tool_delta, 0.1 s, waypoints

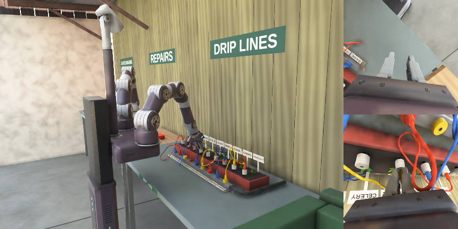R 175 519 1685, 32 82 47, -82 0 57, 11. L -290 449 1865, -1 98 -21, -85 10 52, 32. Base. Camera 636, -1 17 99, 100 4 0

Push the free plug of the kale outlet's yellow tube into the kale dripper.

R507500507500500500489 L499499500500500500500 B500500500
